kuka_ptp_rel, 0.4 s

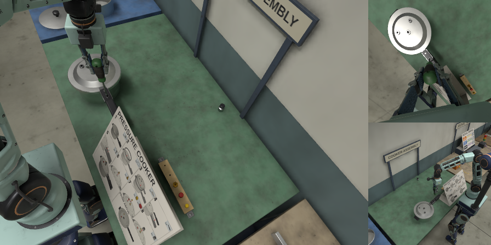R joints -28 11 22 106 -4 64 -16, 318 314 1166, 0 0 -100, 92 -39 0, 30. Torso joints 443. Base. Camera 246 -271 1767, 32 39 -86, 86 -49 10

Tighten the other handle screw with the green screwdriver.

PTP_REL {A1 -3.98, A2 -0.13, A3 -4.16, A4 0.06, A5 0.45, A6 -0.07, A7 40.77}
GRIP(21.0)
